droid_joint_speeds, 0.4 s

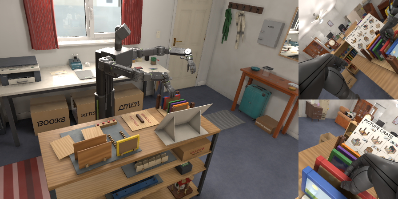R joints 84 -7 -101 66 47 -76 111, 599 123 156, 12 18 -98, 91 -41 4, 10, tips 12 28 104, 17 50 105, 3 50 106, -10 48 102, -23 48 92. L joints 97 59 -91 52 130 -67 -59, 623 425 315, 15 -15 -98, -69 69 -21, 81, tips 13 10 103, 18 -89 104, 3 -90 105, -11 -90 102, -24 -88 86. Torso joints 825. Base. Camera 1238 -1546 1079, -41 77 -48, 86 51 9

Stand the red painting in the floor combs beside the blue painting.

[-0.10, 0.01, 0.08, -0.01, -0.12, -0.03, -0.03, 1.00, 0.000, 0.000, 0.000, 0.000, 0.000, 0.000, 0.000, 0.000, 0.000, 0.000, 0.000, 0.000, 0.000, 0.000, 0.000, -0.01, 0.00, 0.00, 0.00, 0.00, 0.01, 0.00, 0.00, 0.000, 0.000, 0.000, 0.000, 0.000, 0.000, 0.000, 0.000, 0.000, 0.000, 0.000, 0.000, 0.000, 0.000, 0.000, 0.003, 0.000, 0.000, 0.000]
